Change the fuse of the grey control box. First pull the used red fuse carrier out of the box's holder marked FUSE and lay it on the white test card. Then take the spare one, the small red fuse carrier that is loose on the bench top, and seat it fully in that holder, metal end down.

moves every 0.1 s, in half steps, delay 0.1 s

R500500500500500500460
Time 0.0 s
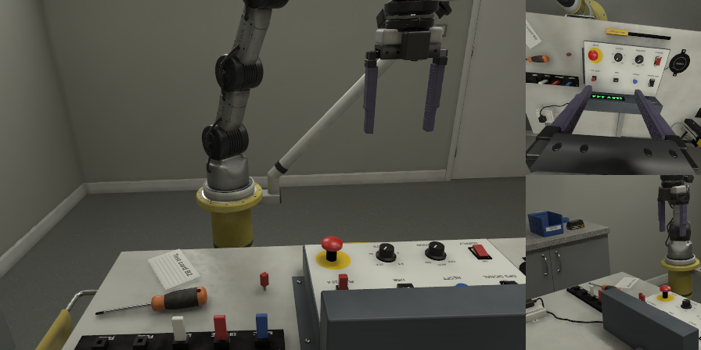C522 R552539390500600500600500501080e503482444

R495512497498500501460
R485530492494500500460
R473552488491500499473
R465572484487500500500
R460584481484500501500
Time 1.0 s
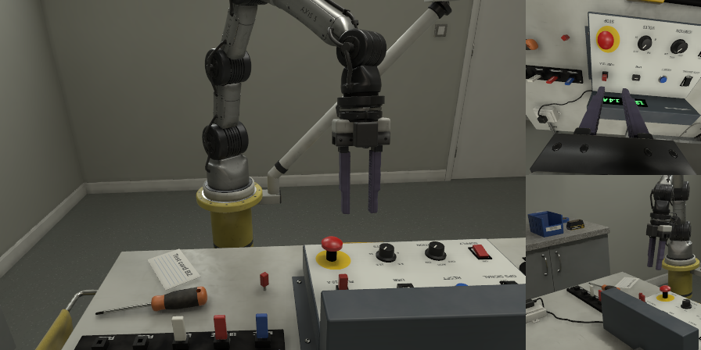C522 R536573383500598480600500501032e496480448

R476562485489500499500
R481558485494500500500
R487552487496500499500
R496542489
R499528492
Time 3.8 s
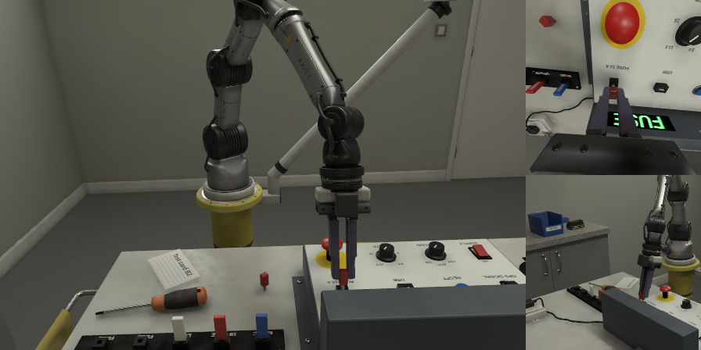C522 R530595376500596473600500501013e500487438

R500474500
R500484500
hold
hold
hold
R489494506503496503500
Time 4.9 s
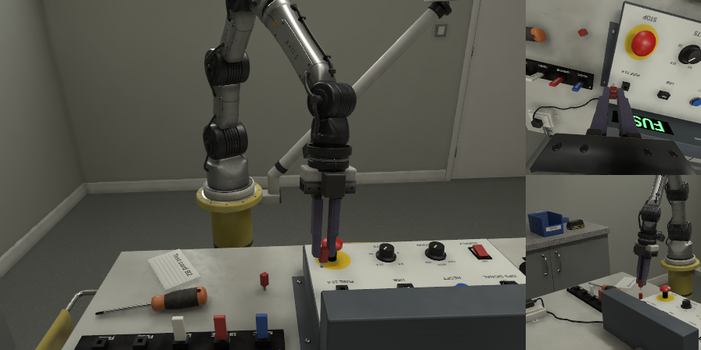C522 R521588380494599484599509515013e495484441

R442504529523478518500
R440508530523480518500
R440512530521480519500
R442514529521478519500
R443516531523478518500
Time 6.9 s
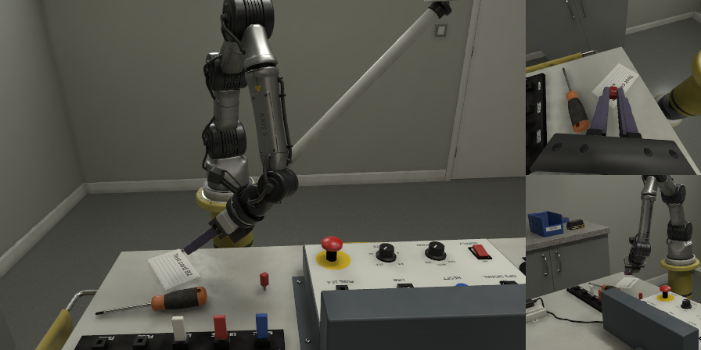C522 R458604412426563525538509592013e494496424

R455522525517482513500
R464526520512486511500
R476536512508492506500
R489544506505496503500
R496538501
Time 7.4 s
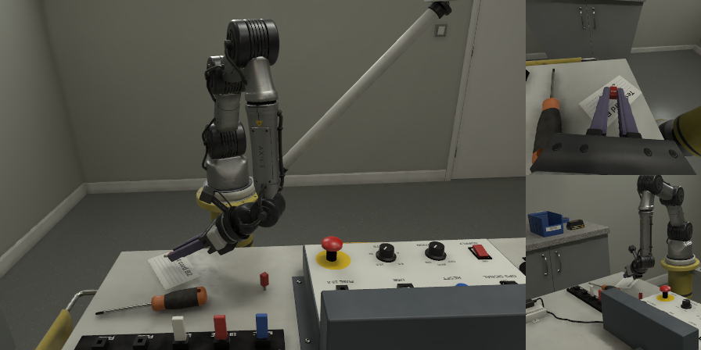C522 R448612418417552522526500597013e496506416

R500526500
R500514500
hold
hold
R500500500500500500516
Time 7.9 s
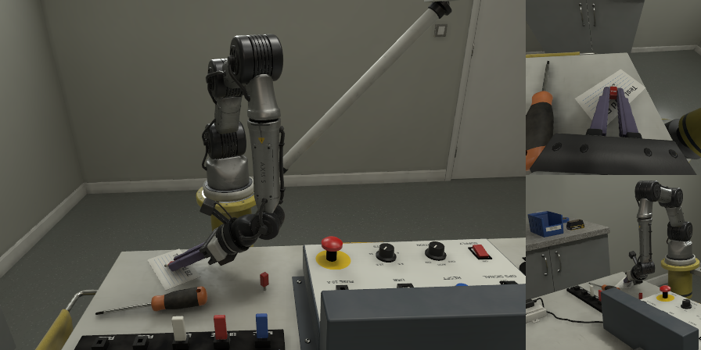C522 R448617418417552522525500597013e497512412

hold
hold
hold
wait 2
R502478499
R504456499497500499500
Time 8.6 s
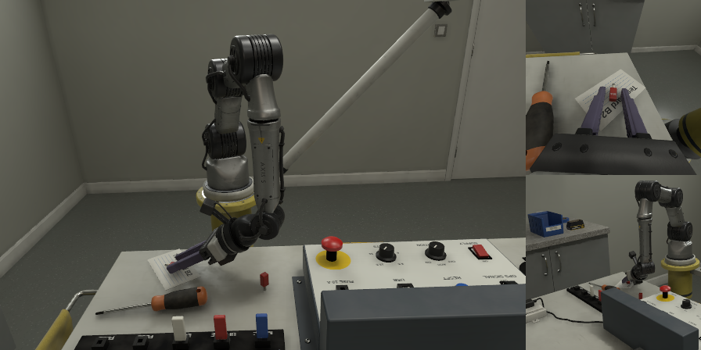C522 R448617418417552522525500597029e497512412

R520450491493506490500
R537454486490512482500
R546470481486516477500
R550488480483516474500
R550496480483516474500
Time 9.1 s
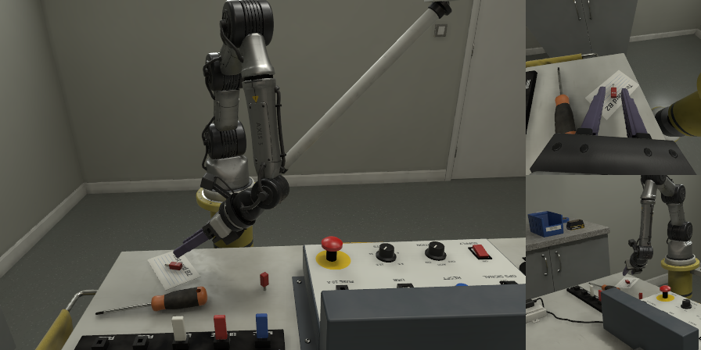C522 R455606415426563523533504594029e494497423

R550498480485516473500
R550496480485518473500
R550496480483518474500
R550496480483516472500
R549496482483516472500
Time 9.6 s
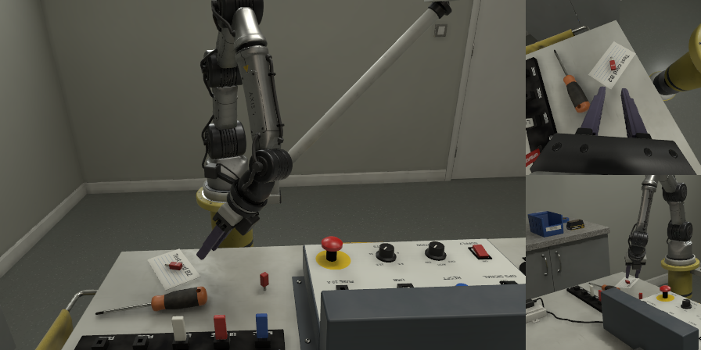C522 R470604409448583521549508587029e490489431

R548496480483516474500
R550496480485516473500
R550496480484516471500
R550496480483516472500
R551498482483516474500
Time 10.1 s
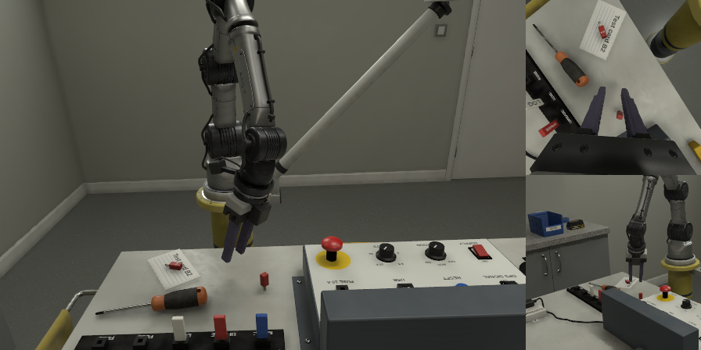C522 R484603404475596513563506577029e486485437

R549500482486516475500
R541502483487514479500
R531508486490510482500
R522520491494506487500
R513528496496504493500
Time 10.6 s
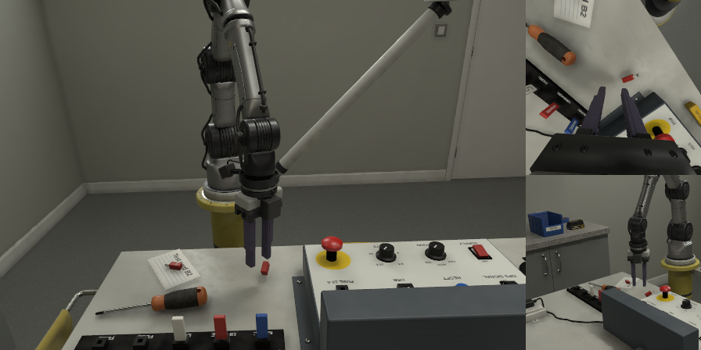C522 R496604399497600502574501567029e485483441

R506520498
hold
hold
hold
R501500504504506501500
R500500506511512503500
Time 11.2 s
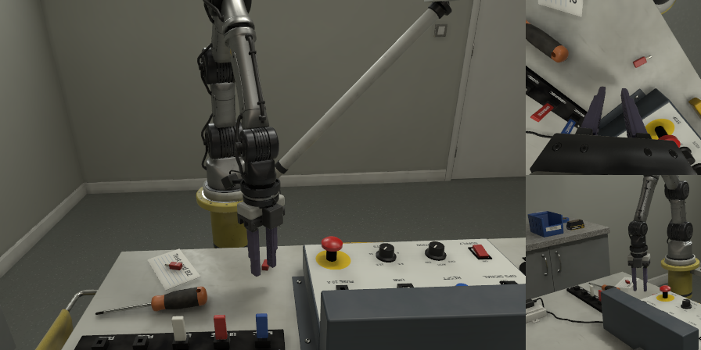C522 R497608398500600500575500566029e486485438

R500502506516516503500
R498502507520522504500
R499502509523524505500
R499502511525524505500
R499502511525524505500
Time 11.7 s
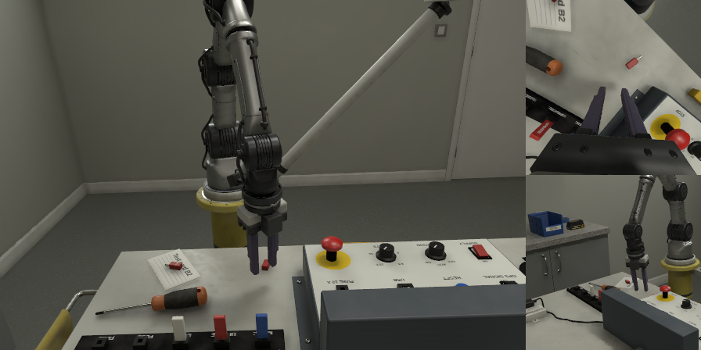C522 R497608400498599516586494551029e487488432

R499502509523524505500
R499504509523524505500
R499504509525524507500
R499504509525526507500
R499502511525526505500
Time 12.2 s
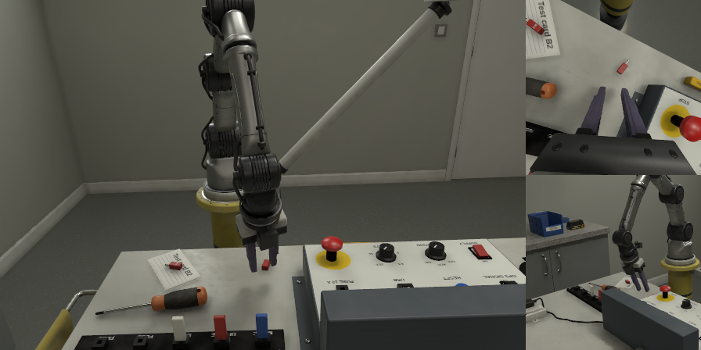C522 R497609403499592539595489528029e487493422

R497502511523524505500
R499504511523524505500
R499506511525524505500
R499504511525524505500
R499504511520522504500
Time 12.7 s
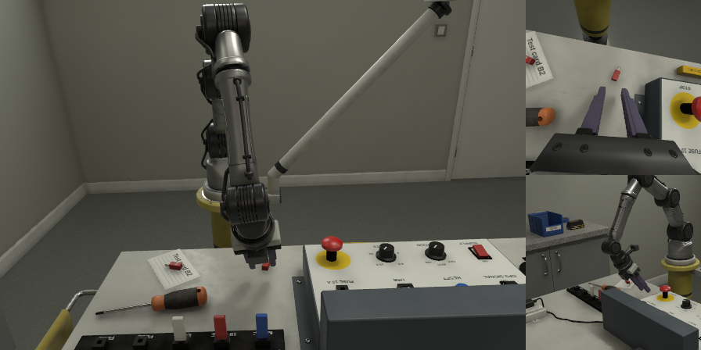C522 R497610406506581559600491501029e485501412

R499504511518520505500
R499504511516516503500
R501504508514514504500
R501506510514514504500
R500508513513514502500
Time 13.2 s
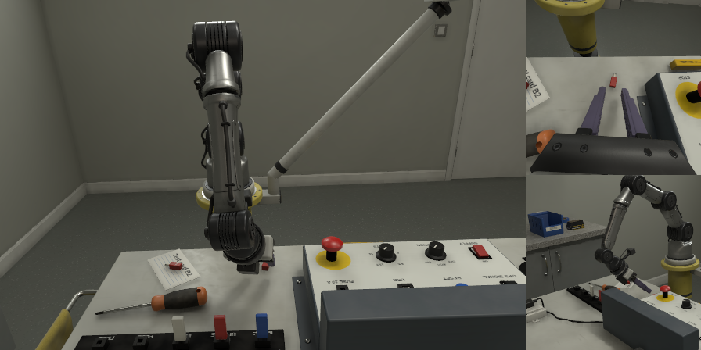C522 R496611409515570570598497482029e482507406

R503512516509510501500
R504514518507506502500
R502508512
R501502504500502500500
hold
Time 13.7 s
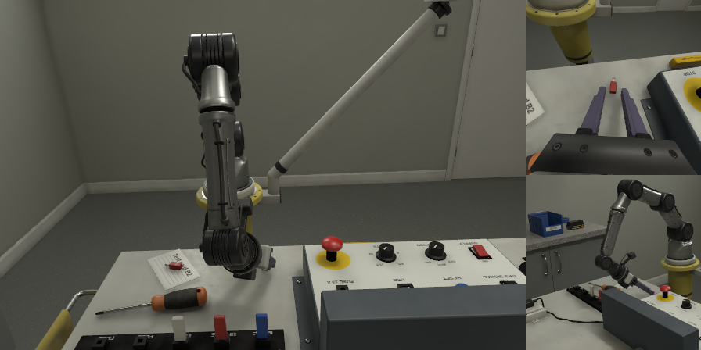C522 R497614412520564574597500474029e481511403

R500500500
R501502502
R501508510500498500500
R504516518
R506518519500496500500
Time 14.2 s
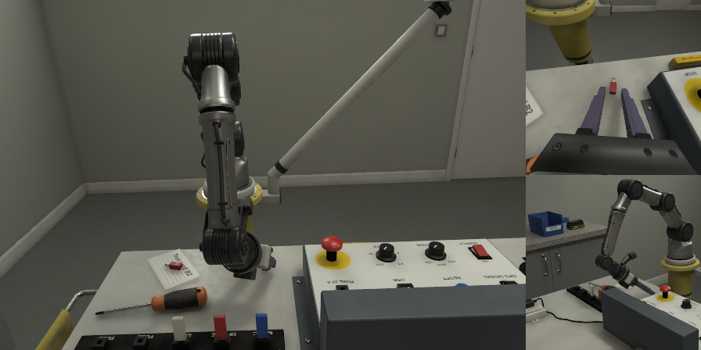C522 R497614413520565574597500474029e481511404

R506516519
R502510512
hold
hold
R500500500500500500471
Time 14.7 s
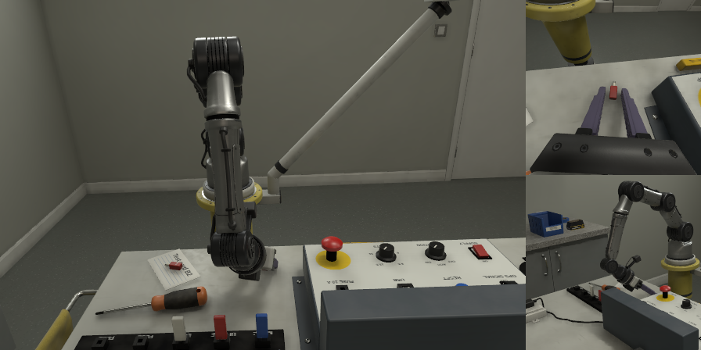C522 R498618417518565574597500476029e483512403

hold
hold
hold
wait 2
R500484500
R500468500
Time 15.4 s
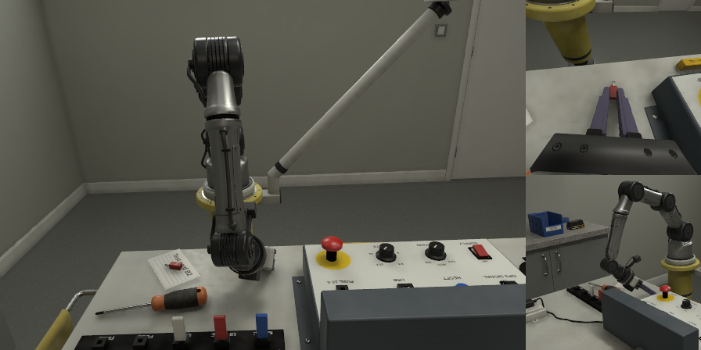C522 R498618417518565574597500476013e483512403

R500466500
R500472500
R500482500
hold
hold
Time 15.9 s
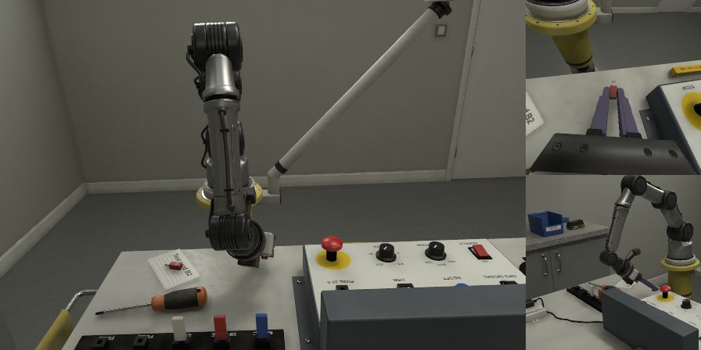C522 R498610417518565574597500476013e482507407

hold
R503490497494498500500
R504476494484498501500
R508462491474498504500
R509454489468496504500
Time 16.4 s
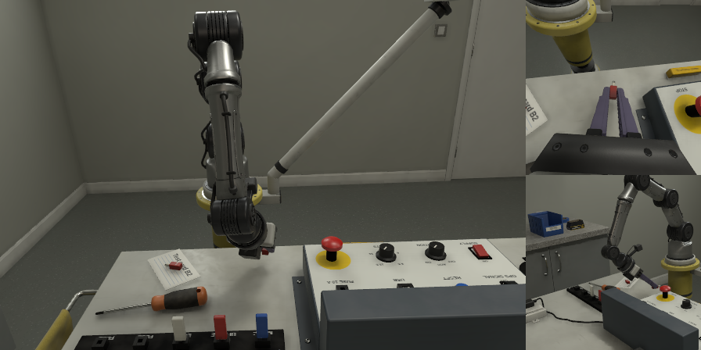C522 R499607416517571569597499477013e483503411

R510450486466494505500
R512450486466496505500
R513452483464496505500
R515454481463496503500
R519458475463496503500
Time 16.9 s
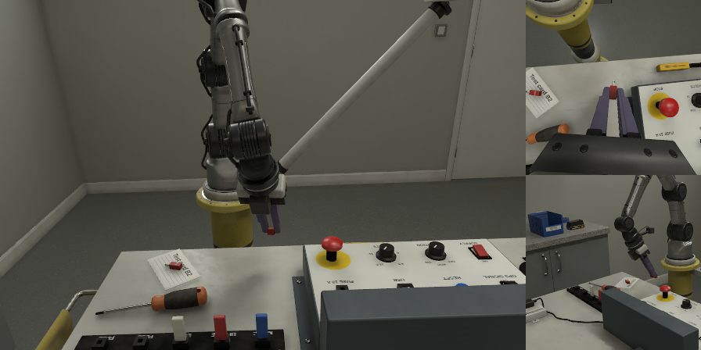C522 R502593412511591541598496482013e484485434

R522466470466496505500
R526474464466496505500
R531480460463496503500
R533486458461494504500
R533492458464494505500
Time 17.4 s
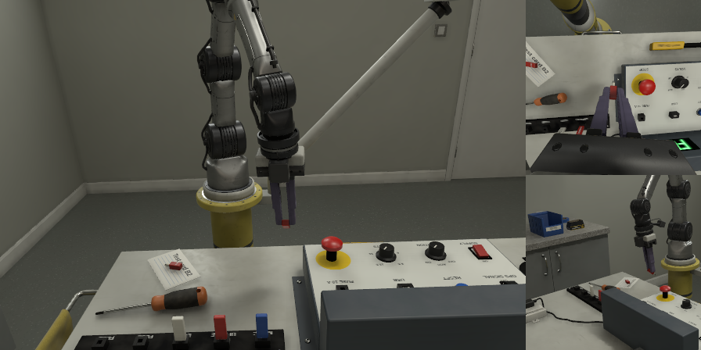C522 R509585403506600508599495488013e484478450

R533496458464496505500
R532498456463496503500
R532498456463496503500
R533500458463496503500e517498501
R535500457463496503500
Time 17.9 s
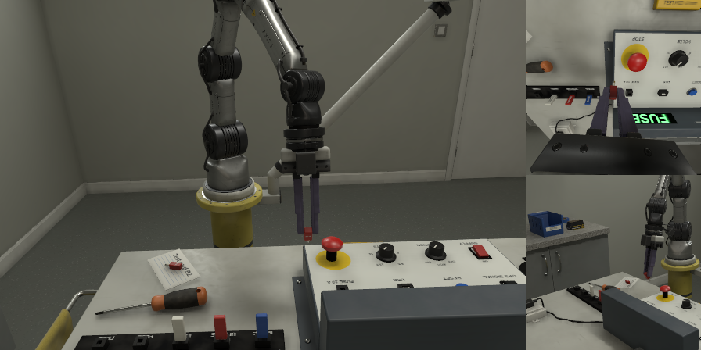C522 R518584390502596473600497494013e487478455

R534500455464496505500
R532500456464496505500
R531502460465496503500
R526506469473496500500
R519512475479498500500
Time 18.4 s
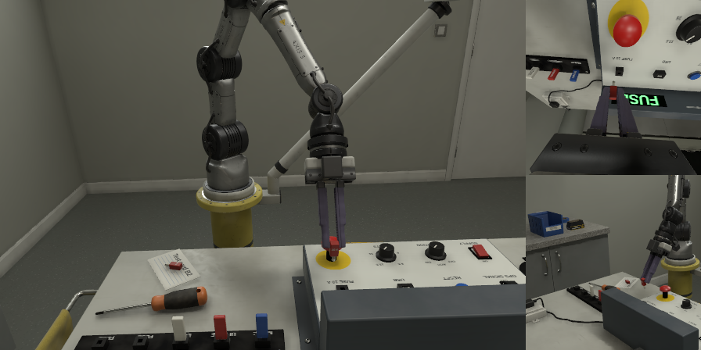C522 R528585379500583444600499499013e493481454

R513522483485498500500
R507532489490498501500
R503536495
R501534497
R500520500
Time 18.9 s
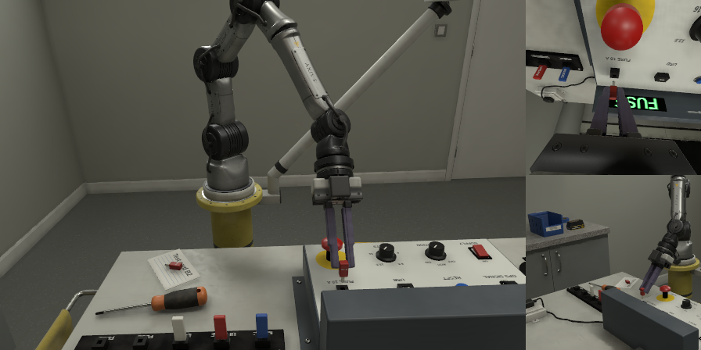C522 R530593376500577436600500500013e497489451

R500506500
hold
hold
R498506501
R498512501
R500512500
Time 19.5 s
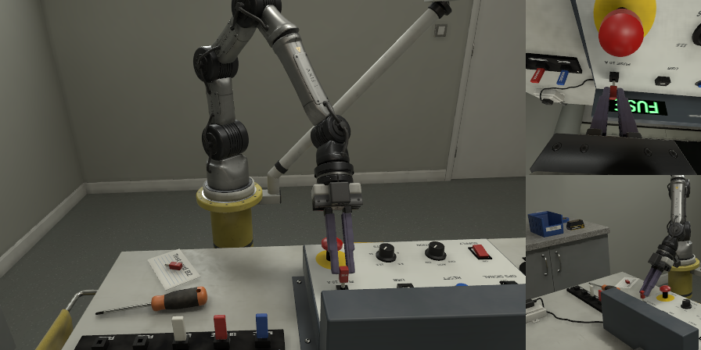C522 R530595376500577436600500500013e498491450

R500512500
hold
hold
hold
R500510500
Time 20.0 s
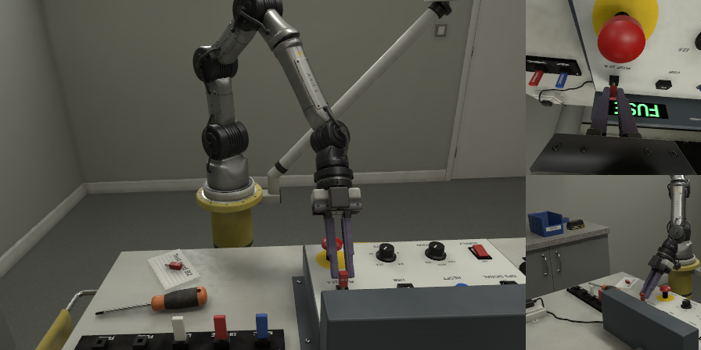C522 R530597376500576436600500500013e498492450

R500518500
R500522500
R500526500
hold
hold
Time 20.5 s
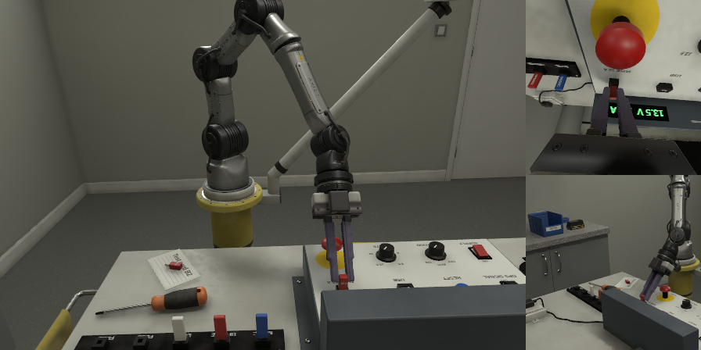C522 R530599376500576435600500500013e499494449

hold
R500512500
R500508500
R500502500
R500498500
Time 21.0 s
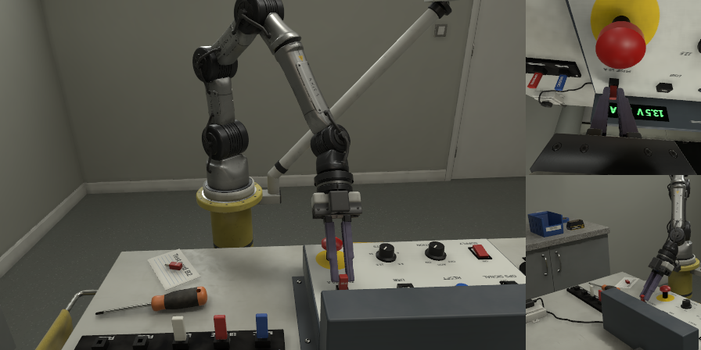C522 R530599376500576435600500500013e499494449

hold
hold
hold
hold
hold
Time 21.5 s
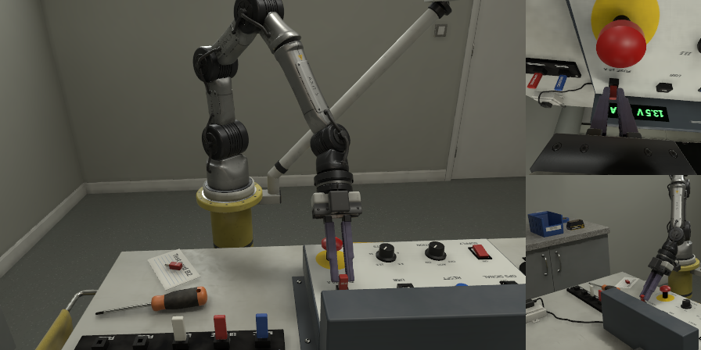C522 R530599376500577436600500500013e499493449

R500500500500500500521
hold
hold
hold
R499498504
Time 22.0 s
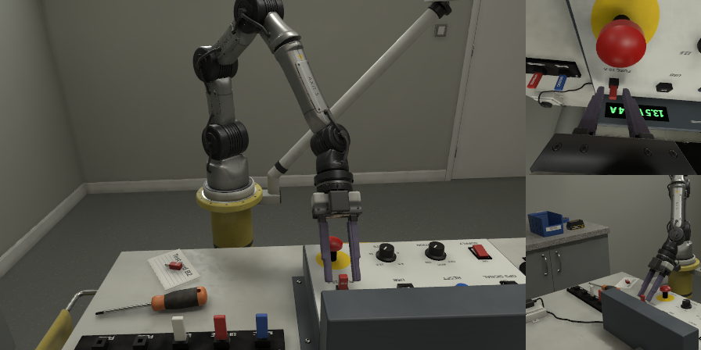C522 R530598376500577436600500500034e499493449

R499484517
R499466530
R500450538
R500440546500500500540
R500428552500500500540
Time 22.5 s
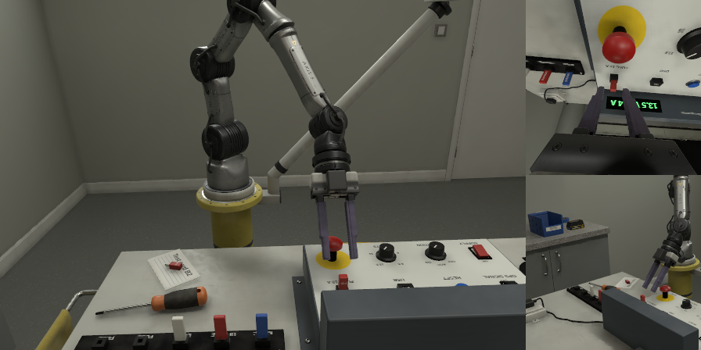C522 R530590383500577436600500500034e495488455

R501424554501502502540
R500438544501502502529
R500458532
R501478516
hold
